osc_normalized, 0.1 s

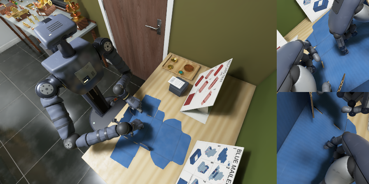R 528 -40 22, 16 -11 -98, -3 99 -11, 69, tips 15 -13 123, 16 99 126, 6 44 74, -10 40 66, -21 39 60. L 458 59 64, 22 1 -97, -97 -8 -22, 30, tips 16 -16 107, 16 -78 107, 6 -44 75, -10 -40 66, -22 -39 60. Base. Camera 778 -205 969, -39 37 -84, 79 60 -9

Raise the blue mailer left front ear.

[0.000, 0.000, 0.000, 0.000, 0.000, 0.000, -0.36, 0.000, 0.000, 0.000, 0.000, 0.000, 0.000, 0.000, 0.000, 0.000, 0.000, 0.000, 0.000, 0.000, 0.000, 0.000, 0.025, 0.046, 0.081, 0.001, -0.042, -0.066, 0.37, 0.000, 0.000, 0.000, 0.000, 0.000, 0.000, 0.000, 0.000, 0.000, 0.000, 0.000, 0.000, 0.000, 0.000, 0.000, 0.000, 0.000, 0.000]
